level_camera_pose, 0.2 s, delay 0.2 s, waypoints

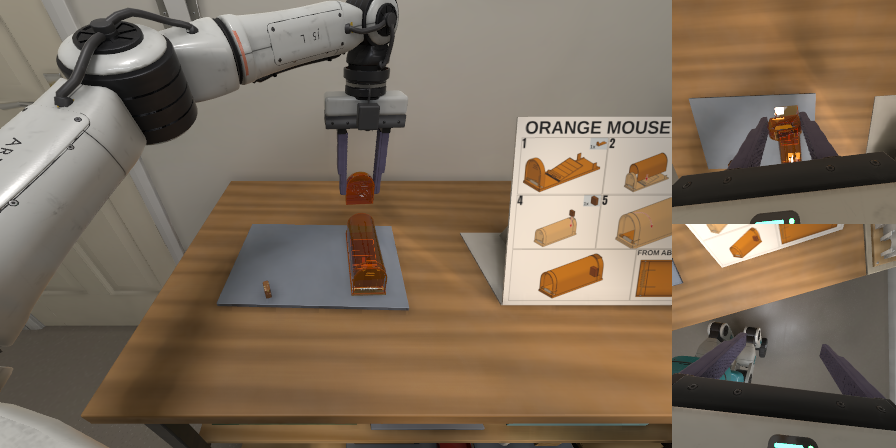R 439 88 48, 0 100 0, 92 0 -40, 128. L 45 261 463, 0 100 0, 100 0 8, 53. Base. Head 24 37. Camera 1186, 0 61 80, 100 0 0
R610522262500600500592500460128 L511565366500600500600500508053 B500500500 E500500

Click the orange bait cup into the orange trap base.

L513567366499600500600501503043
